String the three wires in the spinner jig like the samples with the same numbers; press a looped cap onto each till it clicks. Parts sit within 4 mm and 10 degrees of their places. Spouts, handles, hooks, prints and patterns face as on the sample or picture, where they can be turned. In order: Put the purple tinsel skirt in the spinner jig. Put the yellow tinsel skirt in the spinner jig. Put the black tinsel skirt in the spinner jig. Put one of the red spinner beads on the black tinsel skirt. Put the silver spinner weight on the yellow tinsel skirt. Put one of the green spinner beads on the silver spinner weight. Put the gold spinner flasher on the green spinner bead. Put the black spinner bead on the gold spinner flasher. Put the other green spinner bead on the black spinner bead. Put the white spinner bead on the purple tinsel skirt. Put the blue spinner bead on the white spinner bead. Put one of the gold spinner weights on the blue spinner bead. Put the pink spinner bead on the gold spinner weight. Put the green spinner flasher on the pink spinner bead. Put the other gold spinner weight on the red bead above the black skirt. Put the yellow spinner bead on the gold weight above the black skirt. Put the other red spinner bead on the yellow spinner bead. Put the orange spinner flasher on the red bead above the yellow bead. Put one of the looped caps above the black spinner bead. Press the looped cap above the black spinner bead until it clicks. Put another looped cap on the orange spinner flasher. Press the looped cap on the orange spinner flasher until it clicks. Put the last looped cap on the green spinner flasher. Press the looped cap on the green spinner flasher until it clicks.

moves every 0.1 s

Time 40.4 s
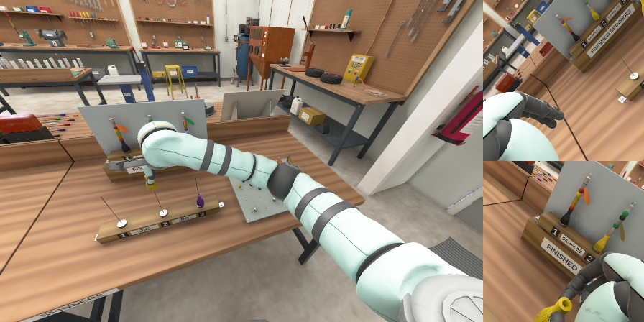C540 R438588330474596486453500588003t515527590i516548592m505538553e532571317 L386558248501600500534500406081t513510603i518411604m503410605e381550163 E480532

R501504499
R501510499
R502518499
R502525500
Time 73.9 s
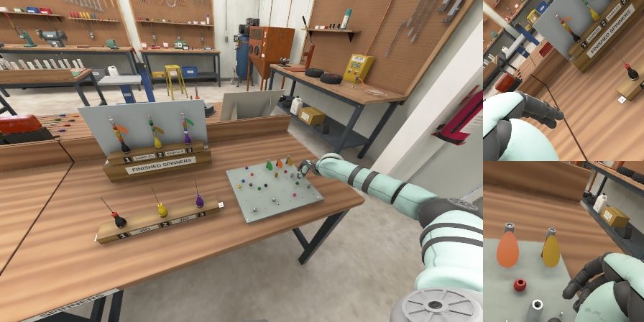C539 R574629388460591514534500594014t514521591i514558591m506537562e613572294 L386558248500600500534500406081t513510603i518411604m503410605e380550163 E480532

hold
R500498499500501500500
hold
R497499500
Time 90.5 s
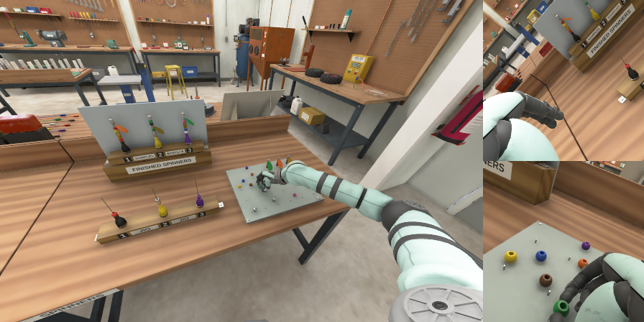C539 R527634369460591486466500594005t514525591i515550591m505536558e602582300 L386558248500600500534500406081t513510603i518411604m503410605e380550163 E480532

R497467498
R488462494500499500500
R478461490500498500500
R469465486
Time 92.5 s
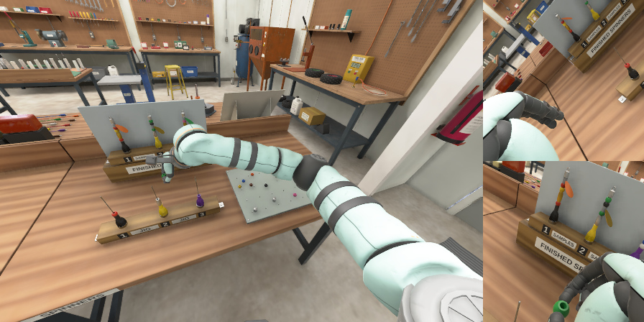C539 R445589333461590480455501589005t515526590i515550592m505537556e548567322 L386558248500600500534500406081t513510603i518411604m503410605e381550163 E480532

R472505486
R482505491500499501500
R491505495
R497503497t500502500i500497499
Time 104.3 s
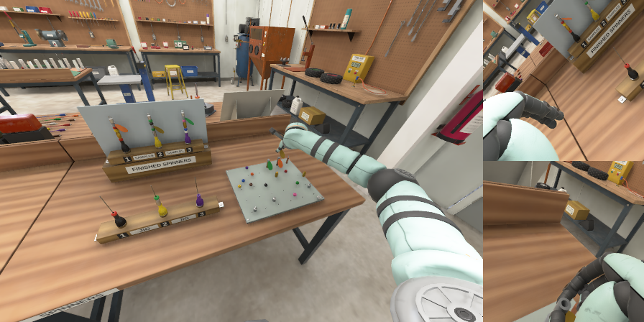C540 R547607402467591526560498580002t515528590i516547592m505537554e593568312 L386558248500600500534500406081t513510603i518411604m503410605e381550163 E480532

R457487471500486501500
R457487472500485501500
R457487472500485500500
R457487472500486500500
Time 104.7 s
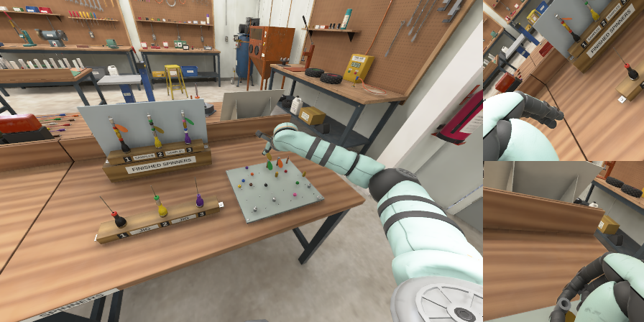C540 R528602390463591520541497591002t515528590i516547592m505537554e593567312 L386558248500600500534500406081t513510603i518411604m503410605e381550163 E480532

R457488471500486500500e490497506
R457487471500485500500
R458486472500485500500
R458487472500486500500
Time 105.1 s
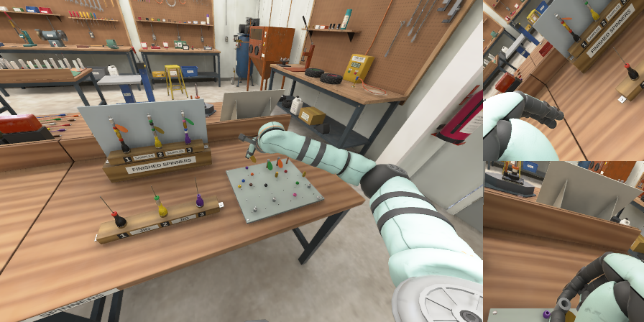C539 R509597377460591511520497598002t515528590i516547592m505537554e588567315 L386558248500600500534500406081t513510603i518411604m503410605e381550163 E480532

R459487472500486500500
R458487472500486500500
R458486472500486500500
R458487472500486500500t501503499i501495497
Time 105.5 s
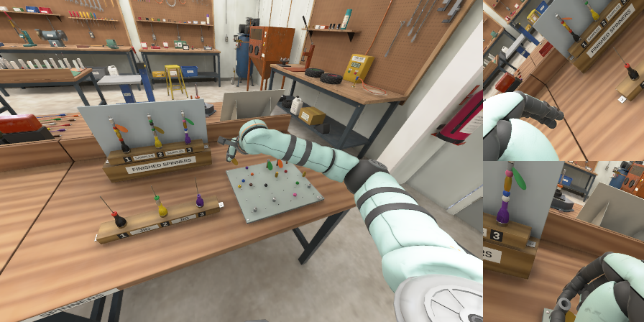C540 R490591365459591503499496600002t515528590i516547592m505537554e579566318 L386558248500600500534500406081t513510603i518411604m503410605e381550163 E480532

R458488472500485500500
R458490472500485500500
R458493472501486501500
R457496471500486501500
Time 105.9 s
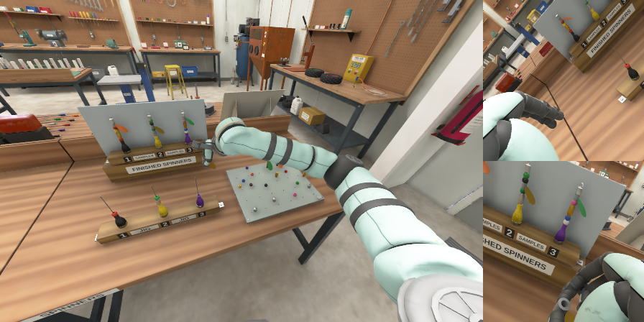C540 R470588352460591495477495597002t515527590i516546592m505537554e566566321 L386558248500600500534500406081t513510603i518411604m503410605e381550163 E480532

R457499471500486500500
R458500472501486500500
R459500472501486500500
R460500472500487500500
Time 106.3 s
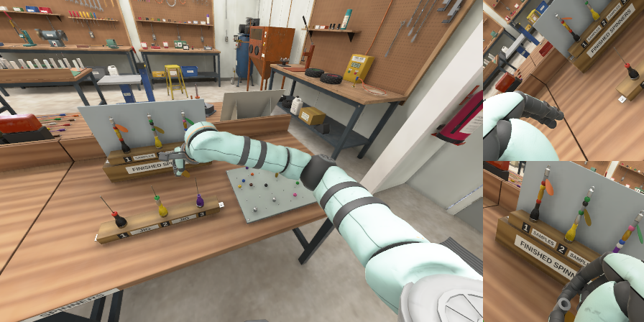C540 R451588339463592487457495590002t515527590i516546592m505537554e551567322 L386558248500600500534500406081t513510603i518411604m503410605e381550163 E480532

R465501476500489501500
R472503481500490501500
R482506487500493500500
R491506492500496500500
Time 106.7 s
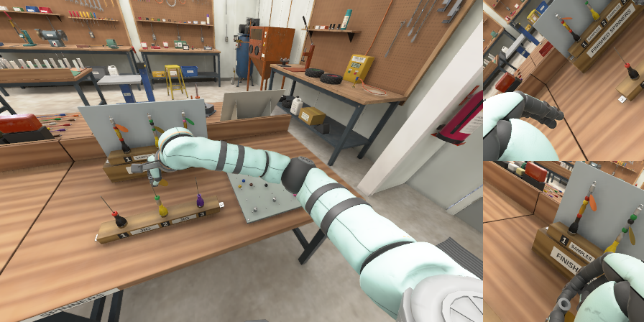C539 R438591331465592481444496583002t515527590i516546592m505537554e540569320 L386558248501600500534500406081t513510603i518411604m503410605e381550163 E480532

R498503497501498501500
hold
hold
hold
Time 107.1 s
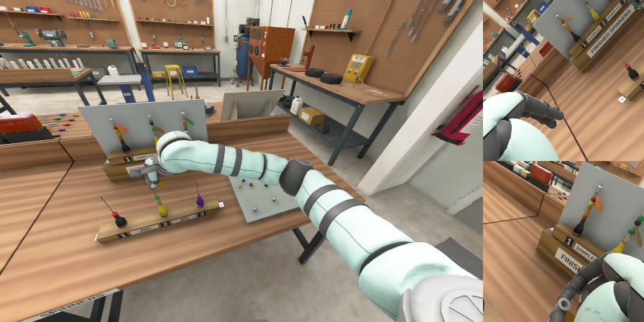C539 R437592330465592481443495582002t515527590i516546592m505537554e539570320 L386558248500600500534500406081t513510603i518411604m503410605e381550163 E480532

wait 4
R502498500
hold
R502499499
hold
R502499499500499500500
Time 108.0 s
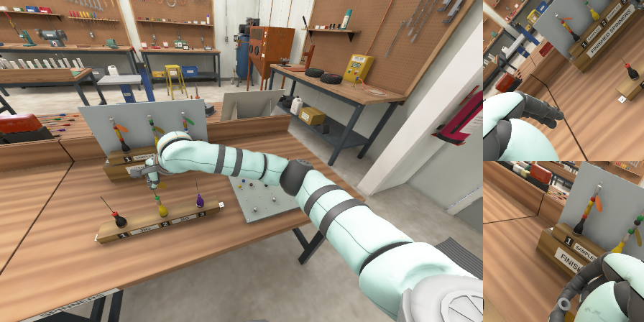C539 R437592330465592481442495582002t515527590i516546592m505537554e540570320 L386558248501600500534500406081t513510603i518411604m503410605e381550163 E480532

R501501500500498500500
R501504500500497500500
R502505499500496500500
R502505500
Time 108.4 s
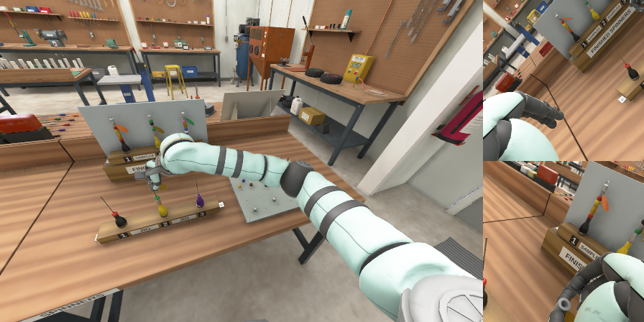C539 R437594330466592480439495579002t515527590i516546592m505537554e540571320 L386558248501600500534500406081t513510603i518411604m503410605e381550163 E480532

R502505500
R501507499
R501510499
R501516499499500501500
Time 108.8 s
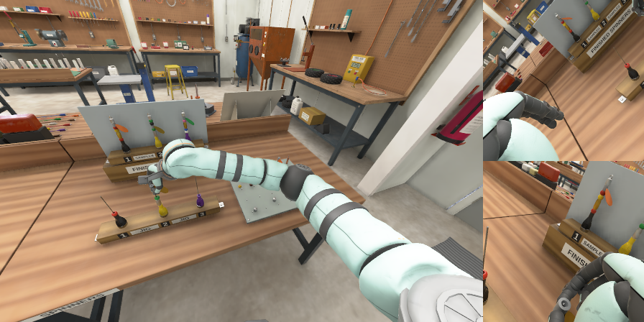C539 R437599330466592479438495579002t515527590i516546592m505537554e540573319 L386558248501600500534500406081t513510603i518411604m503410605e381550163 E480532

R501521499498500502500
R502520499498500503500
R502514499498500503500
R501508499498500502500
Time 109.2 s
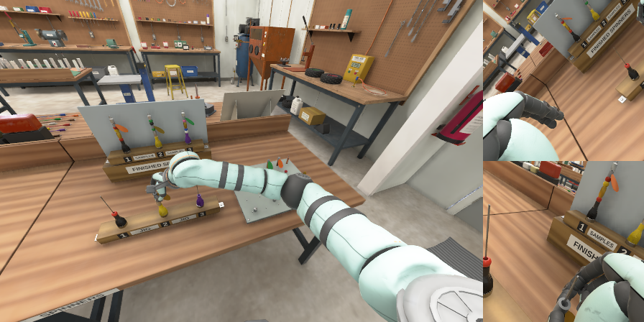C540 R437607330463590476439495579002t515527590i516546592m505537554e542580317 L386558248501600500534500406081t513510603i518411604m503410605e381550163 E480532

hold
hold
hold
hold
Rt500502500i500498499
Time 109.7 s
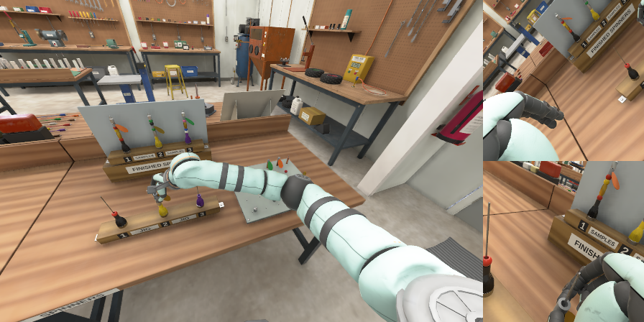C539 R437607330463589476439496579002t516527590i516546592m505537554e542580317 L386558248501600500534500406081t513510603i518411604m503410605e381550163 E480532

Rt499500500i500499500
Rt500499500i500501500
Rt500498500i500502500
Rt500498500i500502500
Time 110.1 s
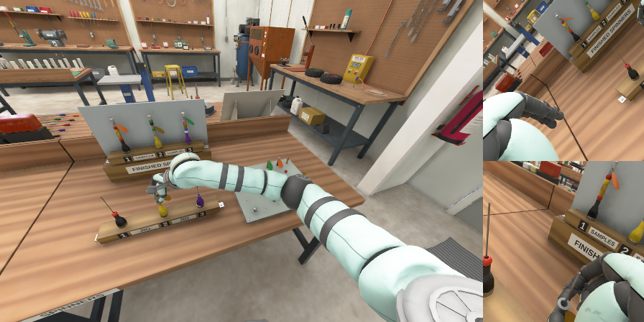C539 R437607330463589476439496579005t515526591i516548592m505537554e542580317 L386558248501600500534500406081t513510603i518411604m503410605e381550163 E480532

Rt500497500i500503500
Rt499493500i499509499m500499503
Rt499495500m500500505
Rt499498500m500500505
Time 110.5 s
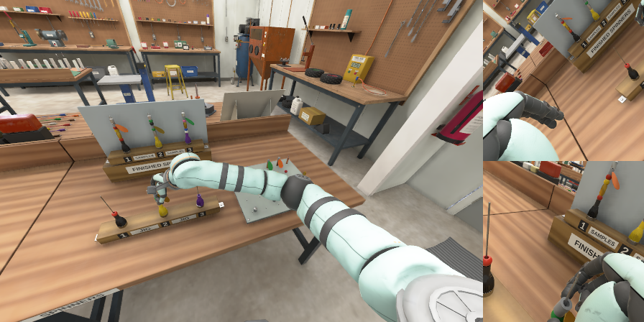C539 R437608330463589476439496579014t514520591i515557591m505537558e542580317 L386558248501600500534500406081t513510603i518411604m503410605e381550163 E480532

Ri499502500m500500505
hold
hold
R504493502m500500501
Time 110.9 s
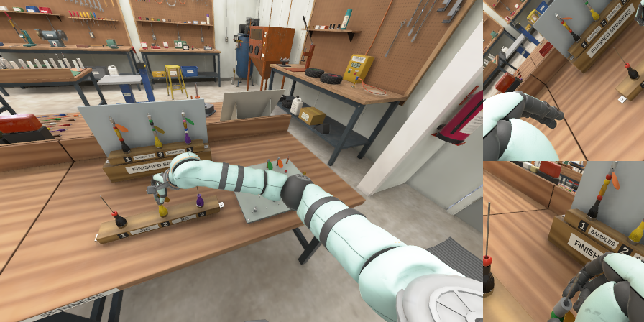C539 R437607330463589476439496579014t514520591i514558591m505537562e542580317 L386558248501600500534500406081t513510603i518411604m503410605e381550163 E480532

R507486504
R511476507e508484507
R516469510
R526467514500499500500
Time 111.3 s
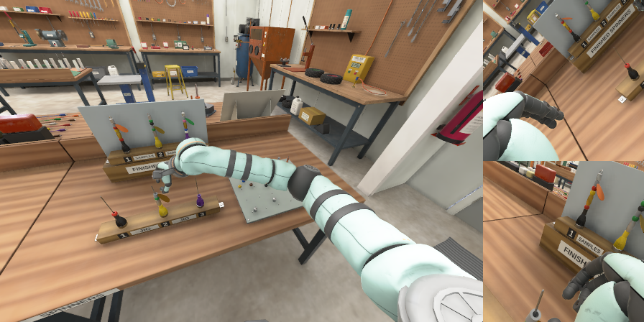C539 R443597334462589476439496579014t514520591i514558591m505537562e546574320 L386558248501600500534500406081t513510603i518411604m503410605e381550163 E480532

R536469516500498500500
R544480517500498500500
R549493518500497499500
R550504518499497499500
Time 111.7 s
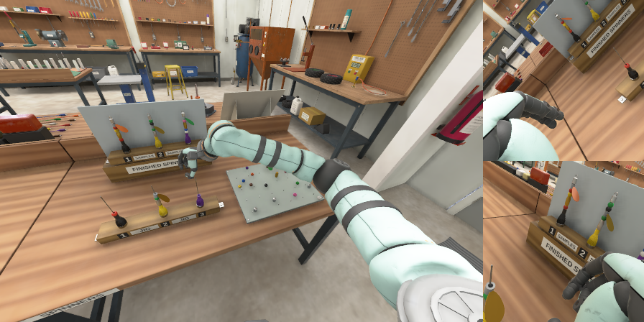C539 R462590342464590475436496576014t514520591i514558591m505537562e562570321 L386558248501600500534500406081t513510603i518411604m503410605e381550163 E480532

R549511518499497499500
R548516519500497499500
R546520520500497499500
R544522520499497499500
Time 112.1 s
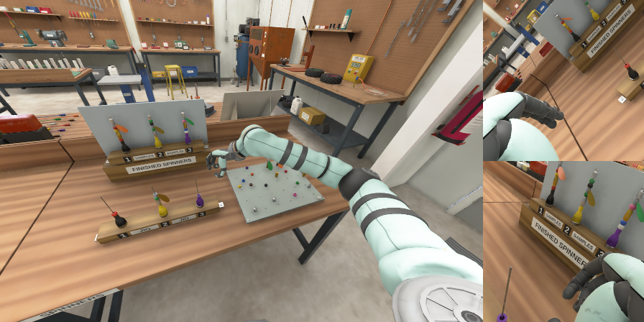C539 R482599351466590473432497573014t514520591i514558591m505537562e579572317 L386558248501600500534500406081t513510603i518411604m503410605e381550163 E480532

R544523520499497499500
R544523520500497499500
R544523520500498499500
R544523520500498499500
